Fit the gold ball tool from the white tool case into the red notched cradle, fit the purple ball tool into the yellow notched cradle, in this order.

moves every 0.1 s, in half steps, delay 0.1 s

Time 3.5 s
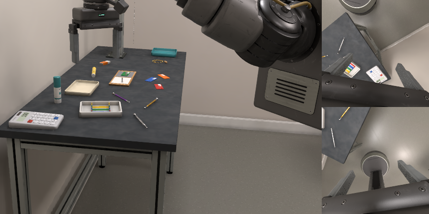C519 R564543566501600500577499564110e625450572 L465557502500600500423500436110e468481442

hold
L500500503500502500500
L500500518503508503500
L497502546509518508500
L498504581517532515500e498514538
L502506616524546518500e496524555
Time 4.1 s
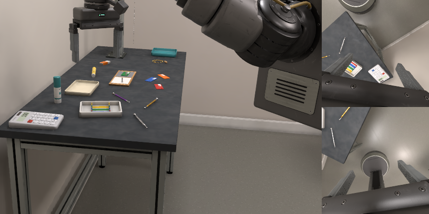C519 R564543565501600501577499564110e625450572 L465557508497600504418499443110e468482446

L509506650530556524500e497534570
L520504680536564529500e503540585
L540500706543570533500e506554593
L559492723549572535500e511566600
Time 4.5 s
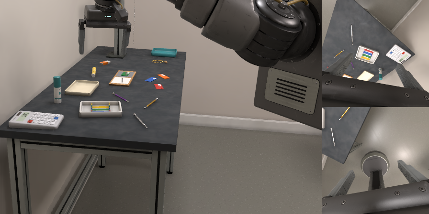C519 R564543566501600501577499564110e625450572 L467558538487595527403493478110e468490462

L578482732553568539500e517582605
L591472727556560542500e524594606
L597464714559546542500e532612606
L590460691558530540500e542626601
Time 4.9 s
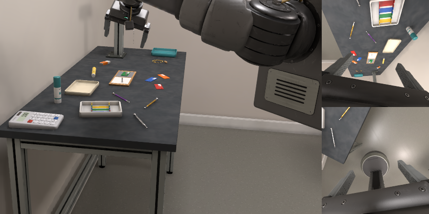C519 R564543566500600501577499564110e625450572 L483555582484576563406468515110e473507484

L574466661552514535500e548636590
L549482629540496530500e565640581
L523506592526482525500e569640566
L502538555508470518500e576638553
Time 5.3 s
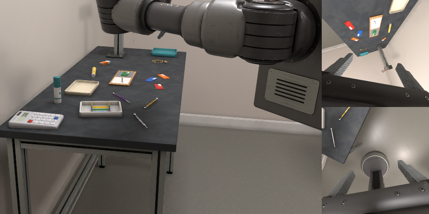C519 R564543566500600501577499564110e625450572 L496549613475549584417444508110e485533501

L487572521491464511500e582632540
L483604493476462503500e586622530
L487624470463464497500e583606520
L496634454457470491500e579588513
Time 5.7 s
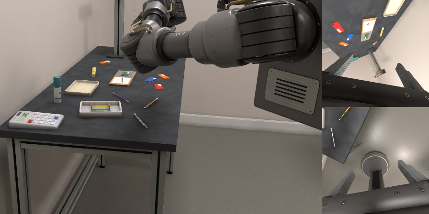C519 R564543566500600500577499564110e625450572 L494565616455554571420440496110e502556508

L506632444452478487500e571574507
L515620441455484484500e562562502
L521602446461488487500e551548500
L520576456470492489500
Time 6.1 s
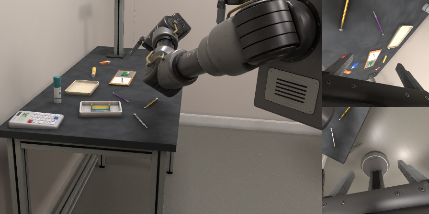C519 R564543566500600500577499564110e625450572 L495589606453576545415447502110e514569508

L515546471480496493500
L508522485
hold
hold
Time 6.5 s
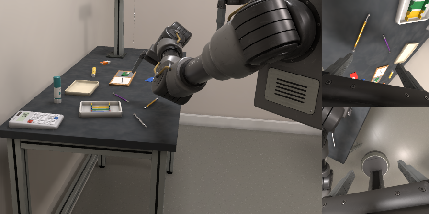C519 R564543566500600500577499564110e625450572 L498598601455583534413451506110e517571508

hold
L502504494496506489460
L506510490493512478460
L510520485485518466460
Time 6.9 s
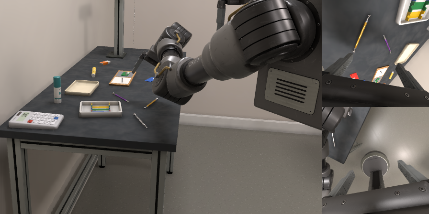C519 R564543566500600500577499564110e625450572 L498598600460585534411455509110e519572508

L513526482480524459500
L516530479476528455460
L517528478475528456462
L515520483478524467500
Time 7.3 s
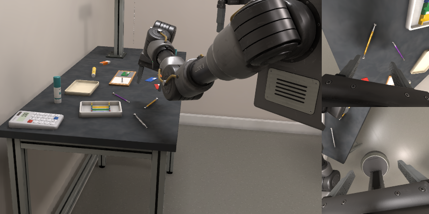C519 R564543566500600500577499564110e625450572 L501604597490596525406483528058e524568513

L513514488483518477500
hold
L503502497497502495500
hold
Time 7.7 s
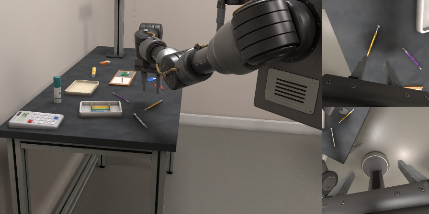C519 R564543566500600500577499564110e625450572 L503606595506598516408500539042e523563516

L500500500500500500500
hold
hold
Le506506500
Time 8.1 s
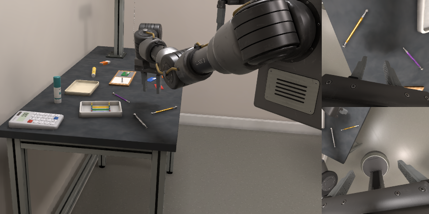C519 R564543566500600500577499564110e625450572 L503606595507598516408500539042e523562516

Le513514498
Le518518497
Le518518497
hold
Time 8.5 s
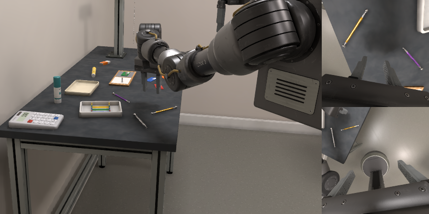C519 R564543566500600500577499564110e625450572 L503606595507598516408500539042e525565515

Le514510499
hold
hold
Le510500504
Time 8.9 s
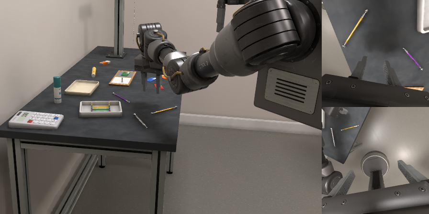C519 R564543566500600500577499564110e625450572 L503606595507598516408500539042e527567515

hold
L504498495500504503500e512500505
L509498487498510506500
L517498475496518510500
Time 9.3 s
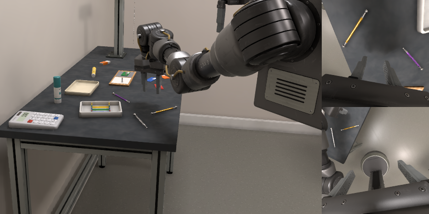C519 R564543566501600500577499564110e625450572 L503606594506599516409499541042e529567515

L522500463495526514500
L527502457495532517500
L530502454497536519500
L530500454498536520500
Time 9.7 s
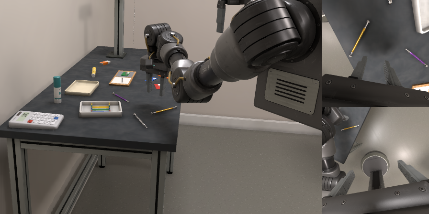C519 R564543566500600500577499564110e625450572 L507606587499599513418492556042e530578509

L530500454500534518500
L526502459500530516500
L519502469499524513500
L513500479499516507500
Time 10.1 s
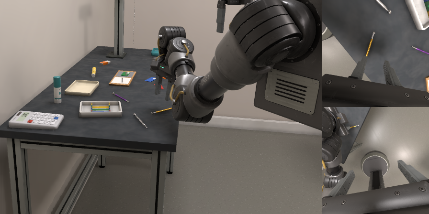C519 R564543566500600500577499564110e625450572 L513606579490598514434482573042e530587502

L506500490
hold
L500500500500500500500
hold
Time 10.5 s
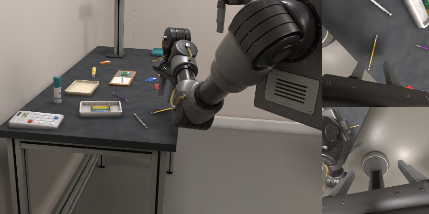C519 R564543566500600500577499564110e625450572 L514606577488598515438481576042e530588501

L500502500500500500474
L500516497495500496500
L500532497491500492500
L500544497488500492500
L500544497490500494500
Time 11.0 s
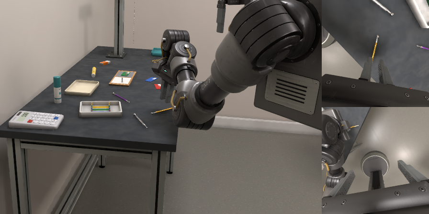C519 R564543566500600500577499564110e625450572 L514610577491599511438486577016e532588501

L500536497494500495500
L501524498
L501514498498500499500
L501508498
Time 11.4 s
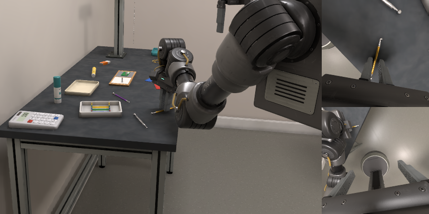C519 R564543566500600500577499564110e625450572 L514617576494600507437491577016e533588501

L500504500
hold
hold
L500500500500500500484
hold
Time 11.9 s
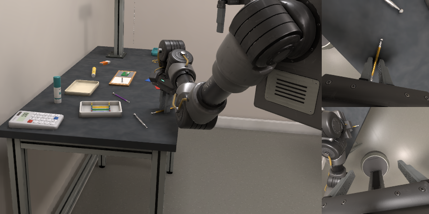C519 R564543566500600500577499564110e625450572 L514617576495600506437492577016e533588501

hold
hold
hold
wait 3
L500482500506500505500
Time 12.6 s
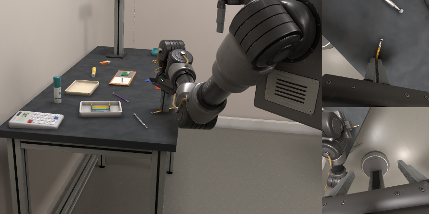C519 R564543566500600500577499564110e625450572 L514617576495600506437492577004e533588501

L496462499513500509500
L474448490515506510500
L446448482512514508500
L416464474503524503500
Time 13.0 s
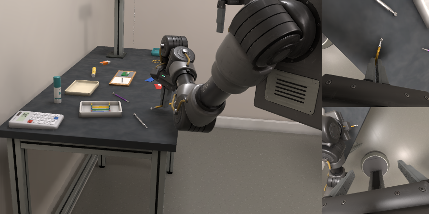C519 R564543566500600500577499564110e625450572 L511610575489598514440482578004e530590498

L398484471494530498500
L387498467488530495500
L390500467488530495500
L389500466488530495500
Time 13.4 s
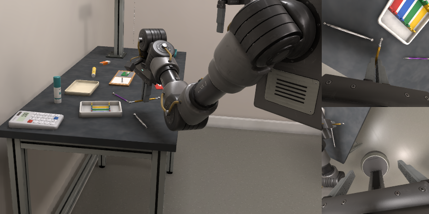C519 R564543566500600500577499564110e625450572 L491607569494599512456486589004e522586499

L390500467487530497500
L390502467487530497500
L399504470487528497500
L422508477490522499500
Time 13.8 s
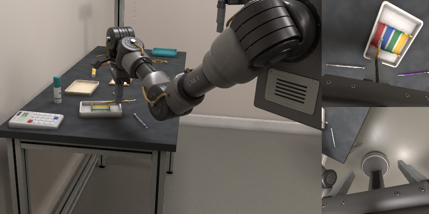C519 R564543566500600501577499564110e625450572 L470608563499600504475496597004e510577500

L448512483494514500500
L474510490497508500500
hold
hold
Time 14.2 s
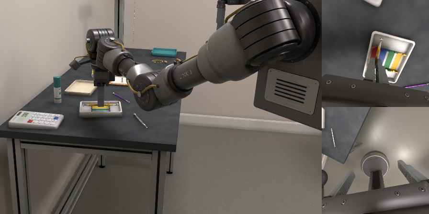C519 R564543566500600500577499564110e625450572 L460610560501600500484500599004e505573500

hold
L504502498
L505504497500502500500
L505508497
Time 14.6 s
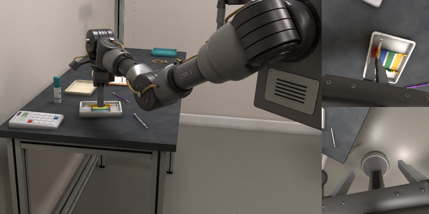C519 R564543566500600500577499564110e625450572 L461610560500600500485500599004e506574499

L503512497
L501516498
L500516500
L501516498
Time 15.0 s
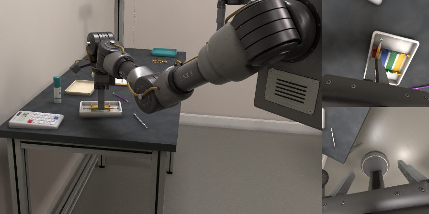C519 R564543566500600500577499564110e625450572 L461613559500600500485500599004e506575499

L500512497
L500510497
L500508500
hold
